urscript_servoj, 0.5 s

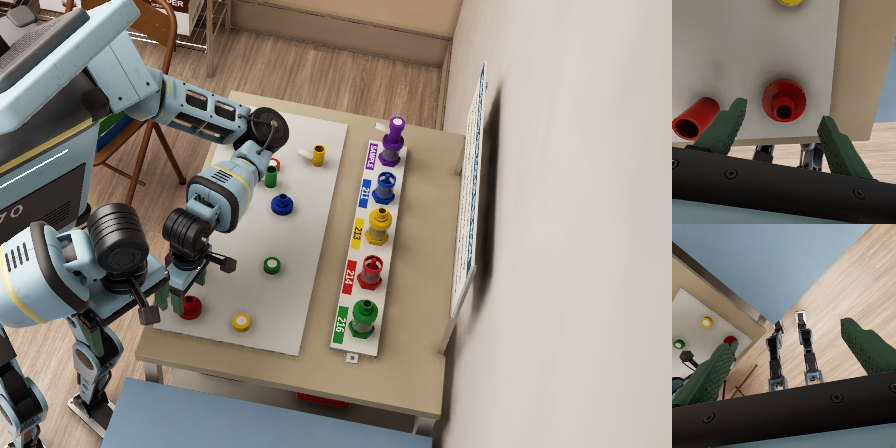R joints 124 15 -76 76 -78 111 -115, 495 -62 426, 0 0 -100, 0 -100 0, 110. L joints 64 50 -72 132 59 -95 93, 316 200 65, 0 0 -100, 30 -95 0, 74. Torso joints 475. Base. Camera 1117 -453 1534, -38 53 -76, 73 68 11
servoj([2.1556, 0.2557, -1.3188, 1.3244, -1.3654, 1.9444, -1.9986]) # right
rq_move(0) # right
servoj([1.1136, 0.8791, -1.2521, 2.2968, 1.0339, -1.6604, 1.6241]) # left
rq_move(84) # left
set_torso([0.475])
set_base([0.000, 0.000, 0.0000])

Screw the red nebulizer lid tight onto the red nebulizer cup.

servoj([1.0408, 0.8624, -1.2982, 2.2160, 0.9300, -1.5766, 1.5836]) # left
set_base([0.000, 0.000, 0.0004])
